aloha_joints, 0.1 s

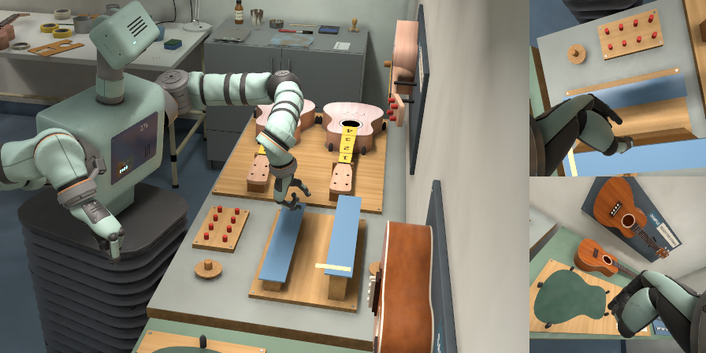R joints 108 125 -79 125 118 -87 67, 381 -434 287, 0 0 -100, 97 -25 0, 0, tips 17 37 67, 15 39 104, 5 37 62. L joints 99 41 -77 95 -135 118 85, 511 111 150, 50 62 -61, 38 47 80, 15, tips 13 -20 104, 12 -59 106, 5 -36 62. Torso joints 236. Base. Camera 987 -1089 934, -38 79 -49, 90 44 2
[1.731, 0.714, -1.348, 1.657, -2.358, 2.059, 1.486, 0.19, 0.013, -0.020, 0.104, 0.012, -0.059, 0.106, 0.005, -0.036, 0.062, 1.877, 2.174, -1.370, 2.187, 2.057, -1.526, 1.171, 0.00, 0.017, 0.037, 0.067, 0.015, 0.039, 0.104, 0.005, 0.037, 0.062, 0.236, 0.000, 0.000, 0.000]

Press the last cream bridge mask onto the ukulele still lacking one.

[1.756, 0.585, -1.367, 1.526, -2.355, 1.989, 1.365, 0.19, 0.013, -0.020, 0.105, 0.012, -0.059, 0.106, 0.005, -0.037, 0.062, 1.877, 2.174, -1.371, 2.187, 2.057, -1.525, 1.171, 0.00, 0.017, 0.037, 0.067, 0.015, 0.040, 0.105, 0.005, 0.037, 0.062, 0.236, 0.000, 0.000, 0.000]
